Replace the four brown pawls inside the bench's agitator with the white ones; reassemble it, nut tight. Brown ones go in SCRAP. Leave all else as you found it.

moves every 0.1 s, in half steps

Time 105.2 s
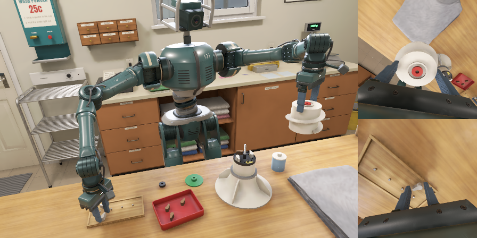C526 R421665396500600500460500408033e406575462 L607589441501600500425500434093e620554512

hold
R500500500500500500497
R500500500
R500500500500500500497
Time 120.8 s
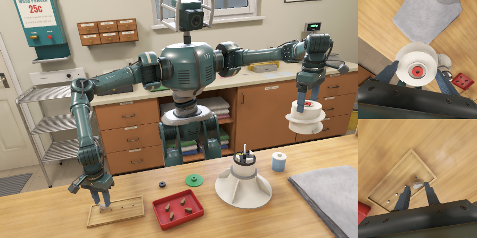C526 R417662409500600500405500531036e396569470 L607589441501600500425500434093e620555512

hold
hold
R500512502
R498520502500502500497
R498516500
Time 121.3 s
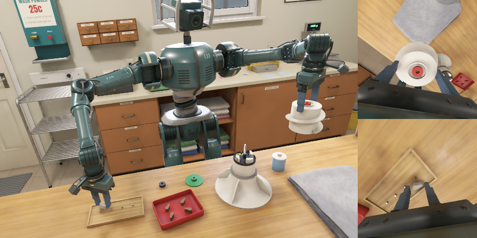C526 R417664409500600500405500531034e396570470 L607589441501600500425500434093e620555512

R500504500500500500497
R500500500
R500500500500500500497
hold
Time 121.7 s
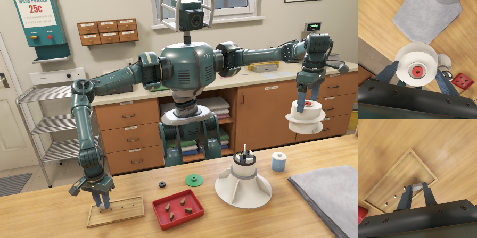C526 R417665409500600500405500531028e396570470 L607589441501600500425500434093e620555512

R500500500500500500497
hold
R500500500500500500497
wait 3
R500494500
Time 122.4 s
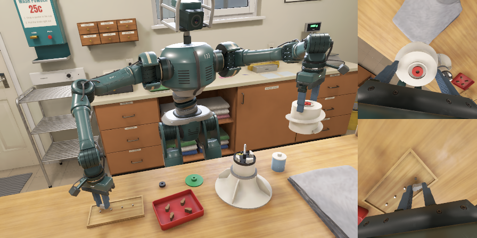C526 R417665409500600500405500531025e396570470 L607589441501600500425500434093e620555512

R500466500
R502434500
R508414503
R521410505500498500500
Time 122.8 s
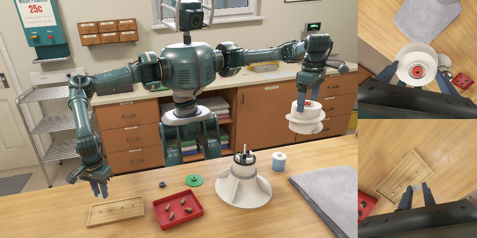C526 R418650409500600500405500531025e393567473 L607589441501600500425500434093e620555512

R552426511500496500500
R583452517e509482491
R599466519500496502500e519478479
R604472520500494500500
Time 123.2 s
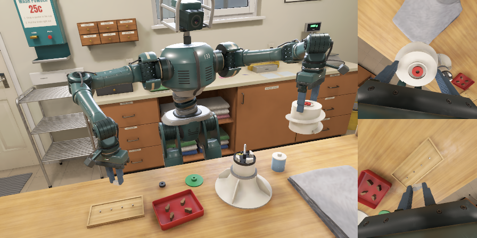C526 R436639413500600499404500528025e394563473 L607589441501600500425500434093e620555512

R602474520502494500500
R604472520502494500500
R606472522500494500500
R604474522500494500500
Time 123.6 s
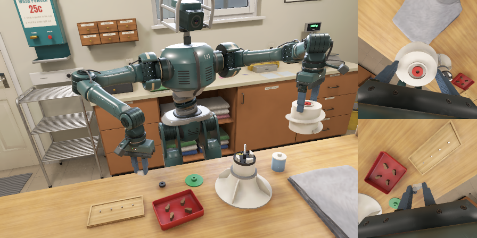C526 R459633418500600500403500524025e401560465 L607589441501600500425500434093e620555512

R604472520500494500500
R604472520500496500500e561476459
R604472520500496498500e567476461
R604472520500494498500e570478464
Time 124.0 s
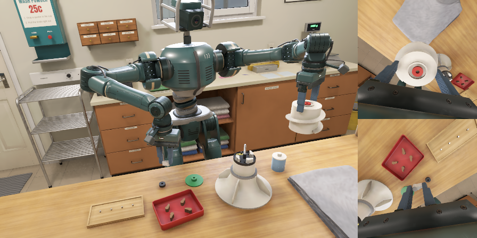C526 R482627422500600500402500520025e414555456 L607589441501600500425500434093e620554512

R604472520500494500500
R604472520500494500500
R604474522500494500500
R604472520500494498500
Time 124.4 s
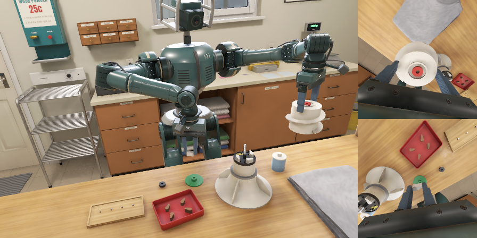C526 R505621427499600500401499515025e432552450 L607589441501600500425500434093e620555512

R604472520500496498500
R604472520500496500500
R604472522500494500500
R604472522500494500500e596482505
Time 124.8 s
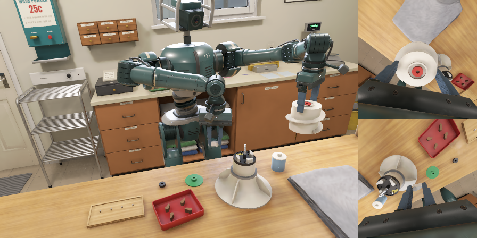C526 R528615432499600501401499512025e452549447 L607589441501600500425500434093e620554512

R604474522500494498500e596484511
R600478521498494498500e593498514
R581506517e578514512
R556538511500498500500
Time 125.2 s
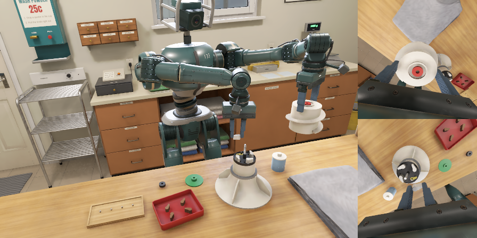C526 R547614437500600500400500508025e472549450 L607589441501600500425500434093e620554512

R529558504
R508558501
R500536500
hold
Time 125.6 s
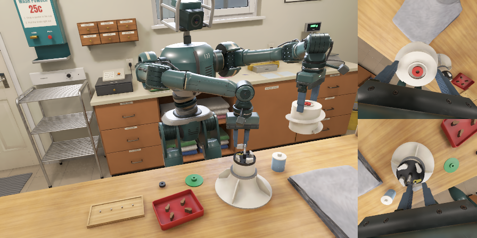C526 R549624437500600500400500508025e477555450 L607589441501600500425500434093e620554512

hold
hold
hold
R500516498
R498532498
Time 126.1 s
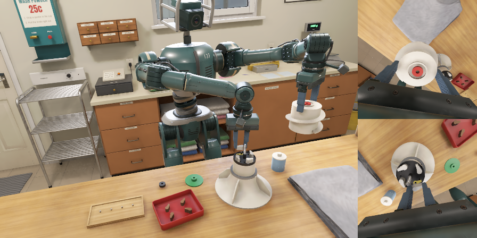C526 R549626437500600500400500508025e476555450 L607589441501600500425500434093e620554512

R498536500
R500528500
R500516500
hold
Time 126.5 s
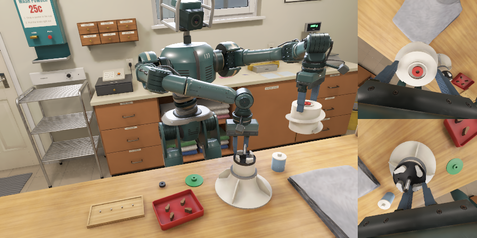C526 R549630437500600500400500508025e477558450 L607589441501600500425500434093e620554512

hold
R500504502500500500511
hold
hold
hold
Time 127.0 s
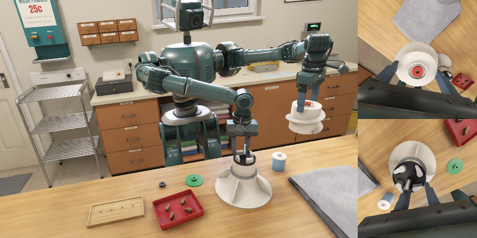C526 R549631437500600500400500508036e477559450 L607589441501600500425500434093e620554512

R498494500
R500466500
R500434500
R492416501500494500500
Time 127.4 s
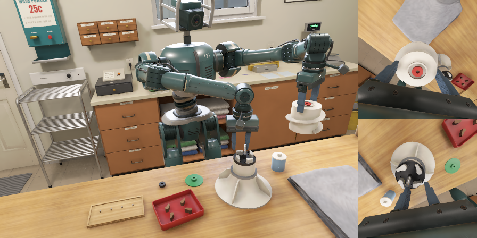C526 R549624437500600500400500508036e476555450 L607589441501600500425500434093e620554512

R480418505500486500504
R451450509502464500500
R421484511502442500500
R403506513502430500500
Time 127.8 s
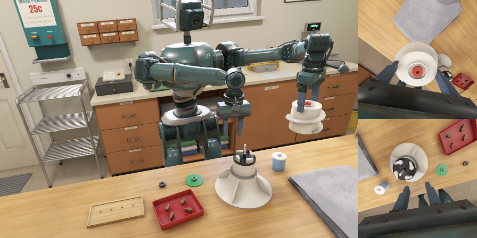C526 R539613438500600500402500482040e464549448 L607589441501600500425500434093e620554512

R399516516502426500500
R407530517502424502500
R417542513500422502500e421520501
R429558512500422502500e436524503
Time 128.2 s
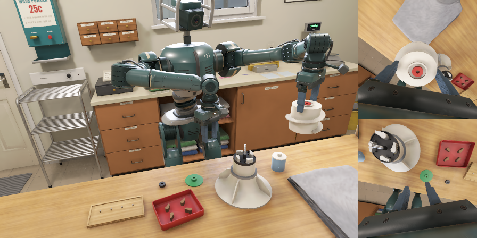C526 R519618441500600500427500431040e444552447 L607589441501600500425500434093e620555512

R443572510502424500500e452530503
R455586508502424500500e466540501
R462594505502424500500
R468600504502430502500
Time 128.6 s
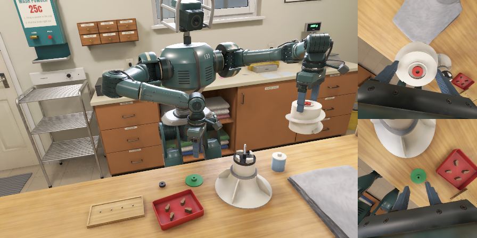C526 R508636443500600500476500403040e436560448 L607589441501600500425500434093e620555512

R474598504500440500500
R482584502500460500500
R490566501500482500500
R498538500500494500500
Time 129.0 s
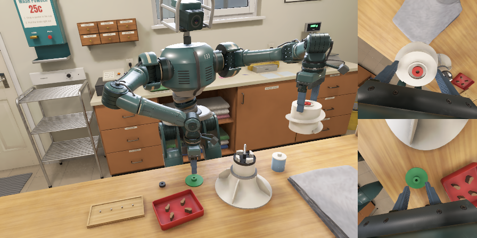C526 R504655444500600500507500400040e435570447 L607589441501600500425500434093e620555512

hold
hold
hold
hold
R500514502
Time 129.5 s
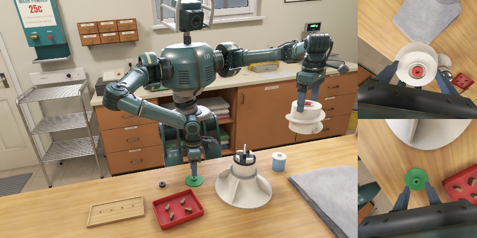C526 R504656444500600500508500400040e435570447 L607589441501600500425500434093e620555512

R500530502
R500536502
R500530502
R500516502
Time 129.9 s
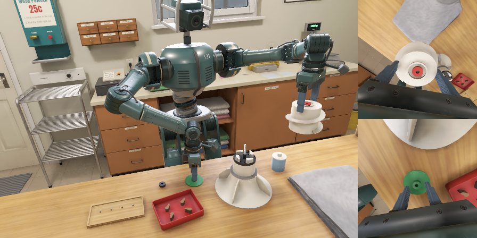C526 R504663444500600500508500400040e437574447 L607589441501600500425500434093e620555512

hold
R500500500
hold
R500502500
R498514500
R498524500
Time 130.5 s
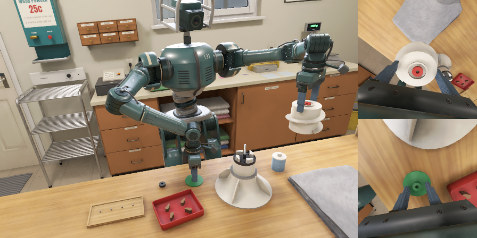C526 R504665444500600500508500400040e437575447 L607589441501600500425500434093e620555512

R498518502
hold
R500500500
R500500498500500500495
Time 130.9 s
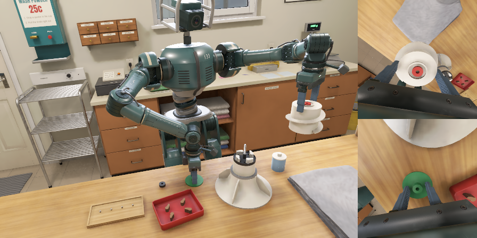C526 R504667444500600500508500400040e438576447 L607589441501600500425500434093e620555512

hold
hold
R500498502500500500495
hold
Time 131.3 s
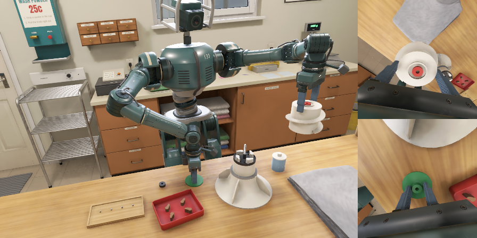C526 R504667444500600500508500400030e438576447 L607589441501600500425500434093e620555512

R500500500500500500495
hold
R500500500500500500495
hold
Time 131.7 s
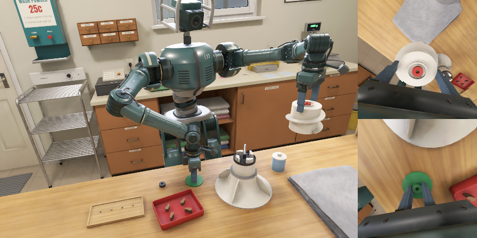C526 R504667444500600500508500400023e438576447 L607589441501600500425500434093e620555512

hold
R500500500500500500495
hold
R500494500
R500466500e494474499
R502434500
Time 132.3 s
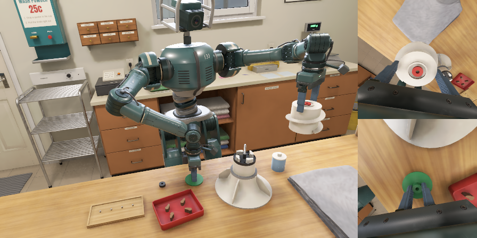C526 R504664444500600500508500400023e437574447 L607589441501600500425500434093e620555512

R502408500
R504396499
R514390496
R524392495
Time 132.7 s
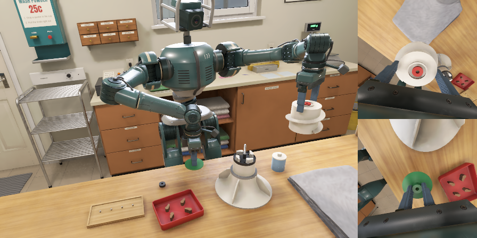C526 R506642444500600500508500400023e434563448 L607589441501600500425500434093e620555512

R531396492e518444502
R539400491
R552406485
R568418481
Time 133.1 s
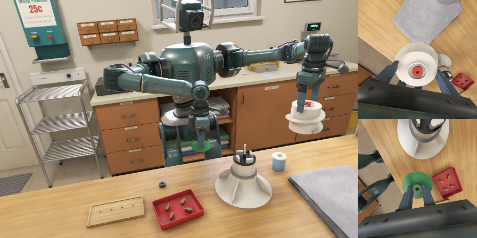C526 R514620441499600500508500400023e440553448 L607589441501600500425500434093e620555512

R581438475
R593456471500500498500
R601470470
R603480470
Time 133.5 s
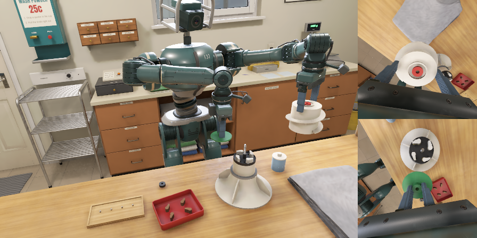C526 R534609436500600501508501400023e459550448 L607589441501600500425500434093e620555512

R597488471
R585496474
R554516483
R525536491
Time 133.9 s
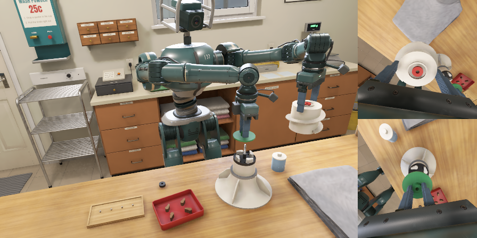C526 R551609431500600501508501400023e479552452 L607589441501600500425500434093e620555512

R505530493
R500512498
hold
hold
